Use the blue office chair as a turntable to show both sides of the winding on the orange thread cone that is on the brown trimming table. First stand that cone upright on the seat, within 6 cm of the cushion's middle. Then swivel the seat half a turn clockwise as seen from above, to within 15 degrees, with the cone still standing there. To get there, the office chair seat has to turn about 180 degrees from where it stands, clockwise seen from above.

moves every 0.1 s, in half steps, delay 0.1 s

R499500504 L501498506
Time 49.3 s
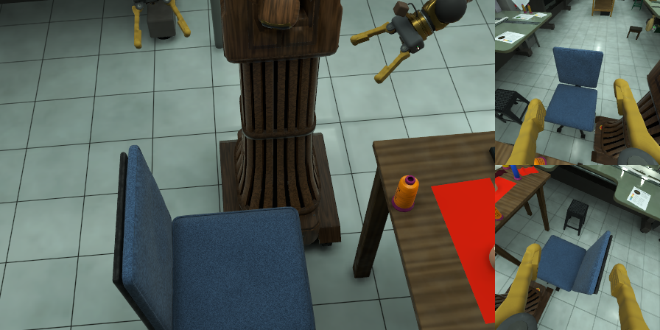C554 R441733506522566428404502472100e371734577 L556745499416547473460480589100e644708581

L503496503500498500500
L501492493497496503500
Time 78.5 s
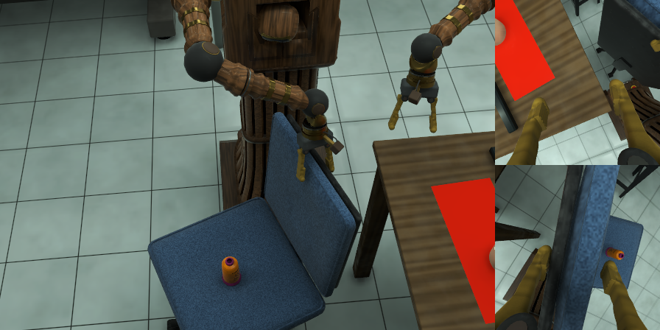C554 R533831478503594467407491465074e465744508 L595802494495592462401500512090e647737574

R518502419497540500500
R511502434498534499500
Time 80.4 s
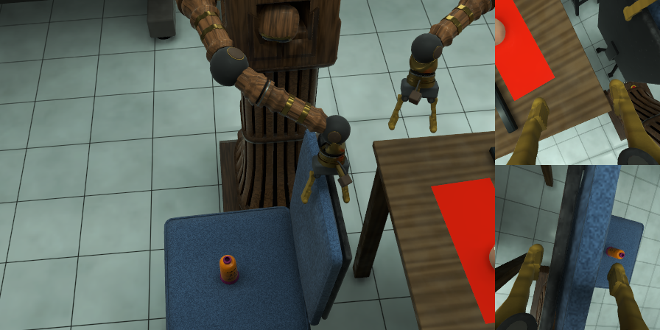C554 R537831458493595468401491495100e478751511 L595802494495592462401500512090e647738574

R496496505
R499484504
R499466504
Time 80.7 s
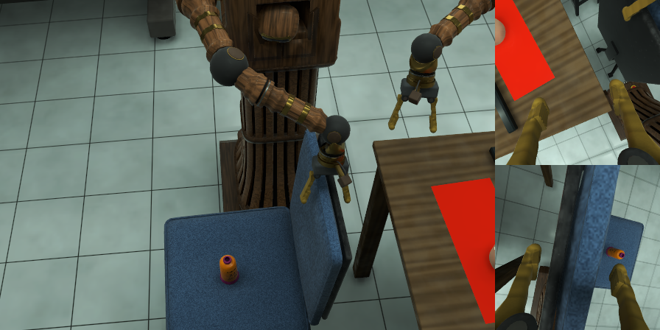C554 R537831458493594468401491495100e478751511 L595802494495592462401500512090e647738574

R503434505
R504406508
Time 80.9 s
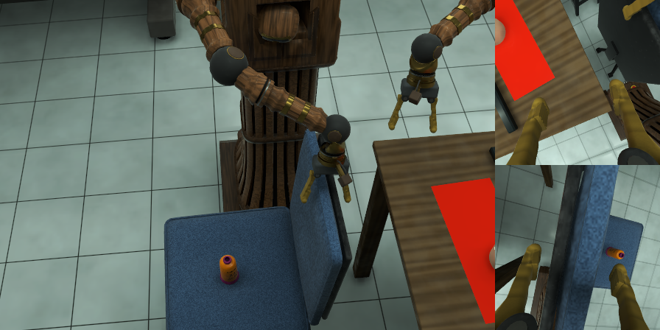C554 R538830458493594468401491495100e477750511 L595802494495592462401500512090e647738574

R496384517
R485376531
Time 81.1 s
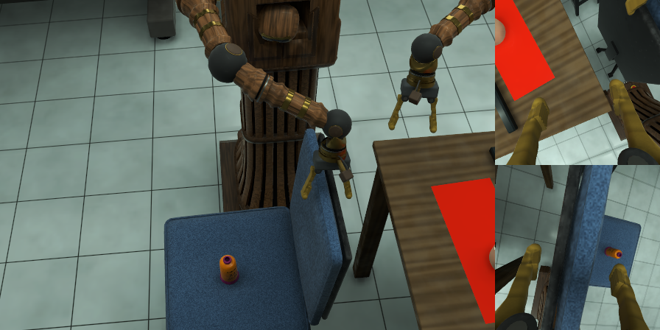C554 R538824458493594468401491495100e477747511 L595802494495592462401500512090e647738574

R467390546
R455410554
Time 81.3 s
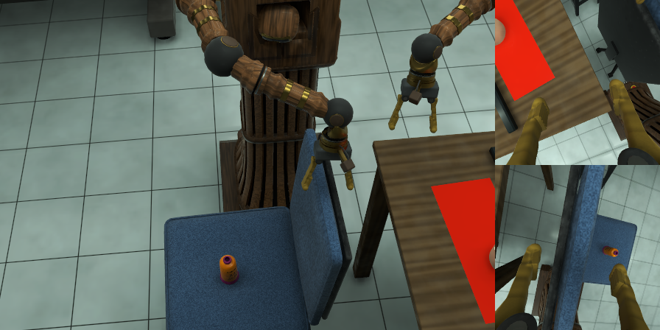C554 R538814460493594468400491495100e474740510 L595802494495592462401500512090e647738574

R458438551
R466458542
